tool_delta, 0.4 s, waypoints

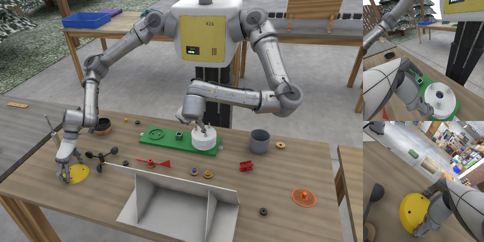R -534 826 801, -1 100 -1, -33 -1 -94, 92, tips 10 -3 134, 25 107 136, 6 103 135, -11 45 64. L 10 678 909, 34 88 32, 70 -2 -71, 59, tips 10 1 134, 16 -102 136, 7 -47 80, -11 -43 71. Base. Camera 847, -4 59 81, 100 7 0

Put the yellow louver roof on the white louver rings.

R487461501501502472484t499504500i500501499m501496501r500499500 L500500500t500501500i500500500m500500500r500500500 B500500500
